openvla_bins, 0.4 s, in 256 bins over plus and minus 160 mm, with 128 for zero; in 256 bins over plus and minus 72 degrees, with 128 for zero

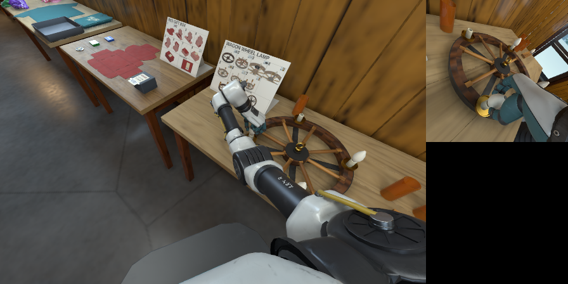R 183 -56 798, 0 62 79, 95 24 -18, 27, tips 15 25 124, 24 66 125, 6 67 125, -10 43 56, -22 42 51. Base. Camera 1503, 0 -62 -78

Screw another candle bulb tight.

127 128 129 128 113 109 70 126 117 131 129 134 129 128 134 130 128 128 128 128 128 128 128 128 128
